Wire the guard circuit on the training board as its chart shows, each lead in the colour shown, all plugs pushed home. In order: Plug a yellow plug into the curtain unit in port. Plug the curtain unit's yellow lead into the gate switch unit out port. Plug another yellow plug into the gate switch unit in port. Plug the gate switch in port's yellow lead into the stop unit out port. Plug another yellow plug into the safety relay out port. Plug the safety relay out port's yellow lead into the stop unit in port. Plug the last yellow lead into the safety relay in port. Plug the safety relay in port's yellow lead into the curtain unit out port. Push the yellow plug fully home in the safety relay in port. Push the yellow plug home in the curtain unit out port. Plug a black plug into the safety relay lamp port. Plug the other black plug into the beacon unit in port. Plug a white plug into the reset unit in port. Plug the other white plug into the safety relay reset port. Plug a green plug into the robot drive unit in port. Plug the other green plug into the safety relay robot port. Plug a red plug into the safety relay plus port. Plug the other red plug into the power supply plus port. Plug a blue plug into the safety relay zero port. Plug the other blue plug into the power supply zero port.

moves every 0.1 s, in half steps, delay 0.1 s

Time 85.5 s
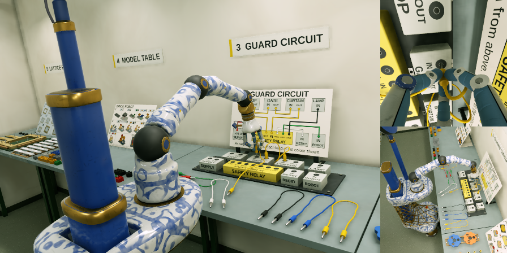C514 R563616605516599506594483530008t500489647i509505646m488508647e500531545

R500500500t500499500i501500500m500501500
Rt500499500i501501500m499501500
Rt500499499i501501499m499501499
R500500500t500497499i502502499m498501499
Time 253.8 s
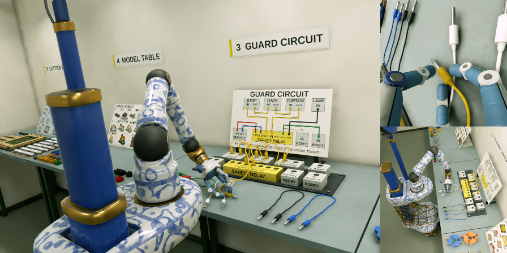C514 R519636537550564442458576549024t500480647i518506646m482508646e465522550

Rt500506500i496502501m504500501
Rt500505500i495501501m505500501
Rt500505500i495501501m505499501
Rt500505500i495501501m501502500
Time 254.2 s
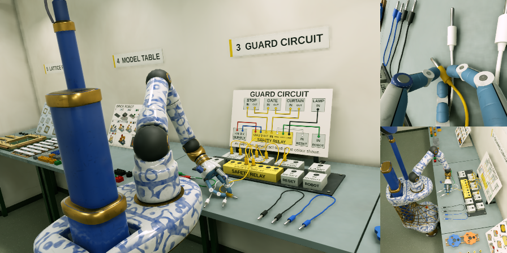C514 R519637537550564442458576549013t500487647i514504646m486506647e465522550

Rt500505500i494501500
Rt500505500i498503500
hold
Rt500504498i493500498m506498498
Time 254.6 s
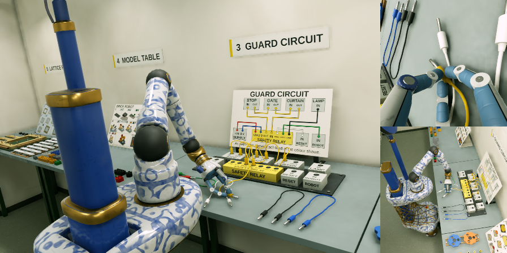C514 R520637537550564442458577549010t500491648i513504647m486507647e466522550

Rt500506496i489498496m510496496
hold
Ri490498496
Rt500506497i489497495m510496496
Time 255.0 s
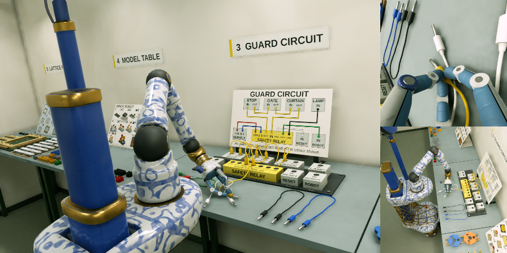C514 R520637537550564442458577549007t500492646i511503647m487506646e466522550

Rt500507496i488497494m511496495
Rt500508496i487496494m512495494
Rt500497500
Ri492498496m508497496
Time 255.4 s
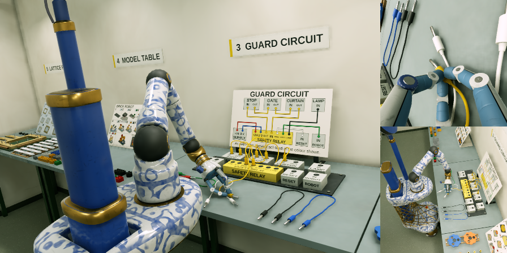C514 R520637537550564442458577549006t500493646i511502646m487505646e465522550

hold
Rt500497500
Rt500496500
Ri492500497
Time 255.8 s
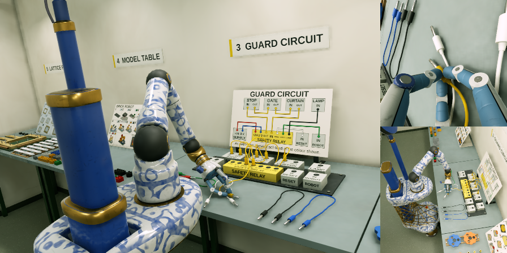C514 R520637537550564442458576549009t500487646i511501646m487504646e466522550

Rt500496500i493500498m506499498
hold
hold
hold
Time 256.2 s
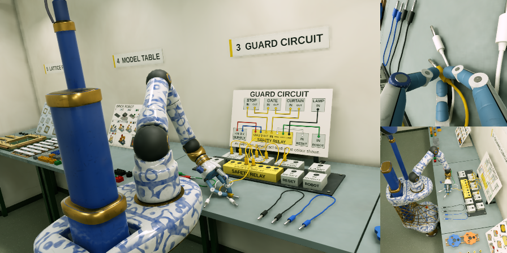C514 R520637537550564442458576549012t500484646i511501646m486504647e466522550

R504488502502502500500
R508474504504504502500
R516462505508510506500
R524454509510516510500
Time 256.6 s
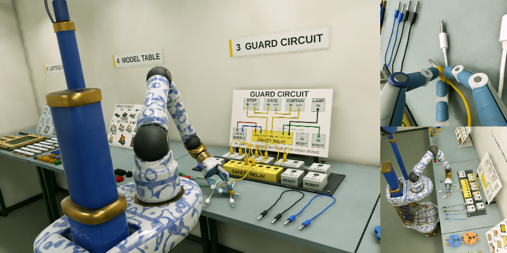C514 R521632538547567443458574553012t500483646i511501647m486504647e468517547

R533448514515520513500
R539440518519524513500
R543434518523528513500
R545432520523528513500
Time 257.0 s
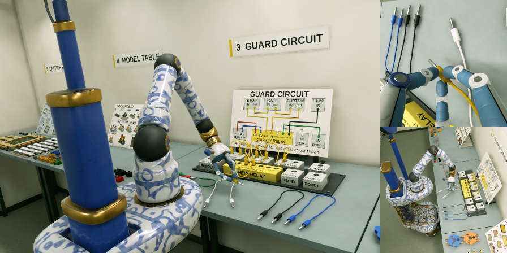C514 R529619542530579446462561569012t500483646i511501647m486505647e480506537

R547430520523528511500
R547428520522528509500
R547428518524528509500
R545428518526528507500
